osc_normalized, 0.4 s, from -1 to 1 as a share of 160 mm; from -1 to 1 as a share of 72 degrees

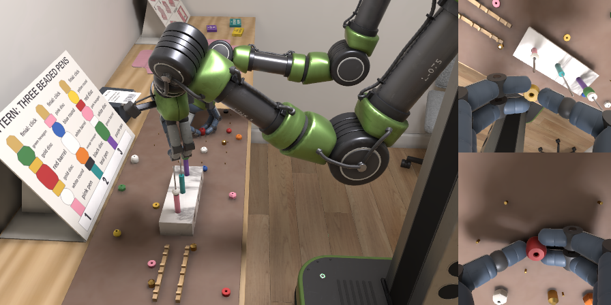R 565 -173 14, 1 2 -100, -71 -71 -2, 10, tips 0 -15 129, 12 12 130, -12 12 131. L 568 191 202, 0 0 -100, 46 -89 0, 6, tips 0 12 129, 12 -12 131, -12 -12 131. Base. Camera 423 858 666, 5 -82 -57, -100 -6 0

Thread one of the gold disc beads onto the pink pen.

[0.000, 0.000, 0.000, 0.000, 0.000, 0.000, 1.00, 0.000, 0.000, 0.000, 0.000, 0.000, 0.000, 0.000, 0.000, 0.000, 0.045, 0.013, -0.155, 0.000, 0.000, 0.000, 0.95, 0.000, 0.000, 0.000, 0.000, 0.000, 0.000, 0.000, 0.000, 0.000, 0.000, 0.000, 0.000]
